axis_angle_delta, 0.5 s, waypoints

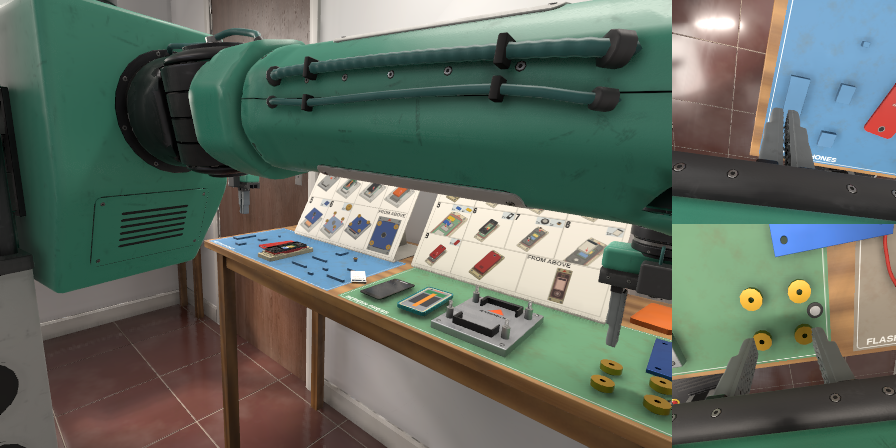R 383 -651 70, 1 0 -100, -16 -99 0, 54. L 623 357 89, 0 0 -100, -14 -99 1, 3. Base. Camera -192 -579 305, 80 56 -21, 58 -82 3

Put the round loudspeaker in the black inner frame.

right position: 0.3 -2.8 -4.1; rotation: -0.02 -0.41 0.91 10.2; gripper: 5.4
left position: 0.0 0.0 0.0; rotation: -1.00 0.04 -0.01 0.1; gripper: 0.7
base: 0.0 0.0 0.0
